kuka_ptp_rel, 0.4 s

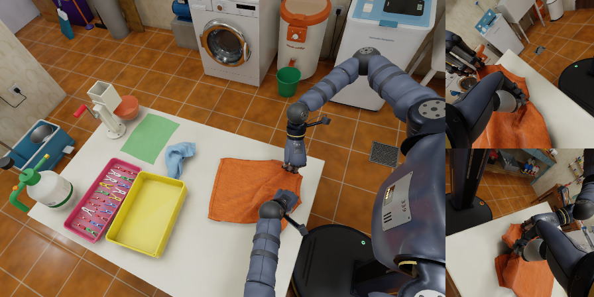R joints 69 61 -84 120 102 -62 -66, 378 -159 981, 13 0 -99, -42 90 -6, 0, tips 14 41 125, 22 48 125, 6 52 126, -13 47 122, -28 49 110. L joints 68 31 -99 108 86 -46 -35, 359 -17 902, 0 0 -100, 28 96 0, 0, tips 15 -41 125, 21 -54 127, 3 -49 125, -12 -47 121, -28 -49 109. Torso joints 779. Base. Camera 357 332 1879, 29 -45 -84, -92 -36 -12

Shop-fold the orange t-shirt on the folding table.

R: PTP_REL {A1 -2.94, A2 -2.67, A3 -1.75, A4 0.24, A5 -3.84, A6 3.43, A7 4.53}
R: GRIP(0.5)
L: PTP_REL {A1 -0.39, A2 3.88, A3 -0.35, A4 3.53, A5 -1.31, A6 0.45, A7 0.42}
